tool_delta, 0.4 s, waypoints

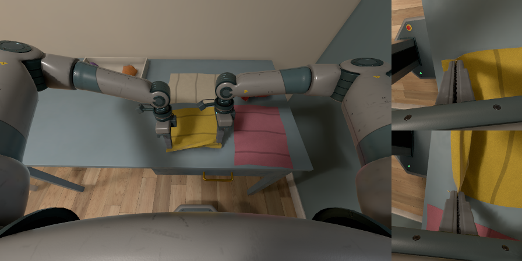R 104 614 336, 1 97 -22, -4 22 97, 2. L -117 631 316, 1 97 -22, -4 22 97, 3. Base. Head 0 58. Camera 1515, 0 85 53, 100 0 0

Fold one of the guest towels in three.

R496541495518500497498 L499529496518499497497 B500500500 E501500
